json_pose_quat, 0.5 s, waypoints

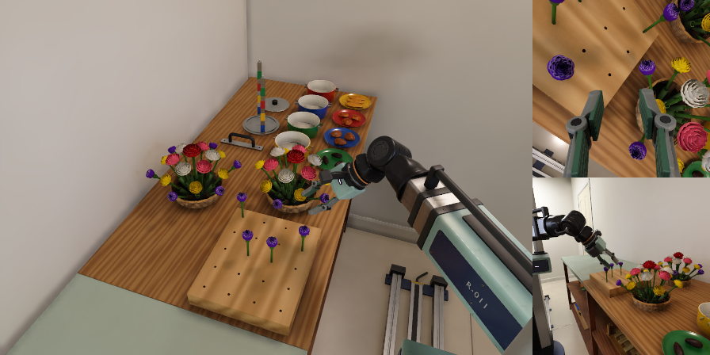R 449 458 114, -4 66 -75, 67 57 47, 37. Camera -258 335 773, 73 25 -64, 33 -94 1
{"arm": {"position": [0.449, 0.458, 0.114], "rotation": [0.145, -0.328, -0.875, -0.324], "gripper": 0.037}}

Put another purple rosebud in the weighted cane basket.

{"arm": {"position": [0.336, 0.515, 0.114], "rotation": [0.240, -0.465, -0.837, -0.159]}}
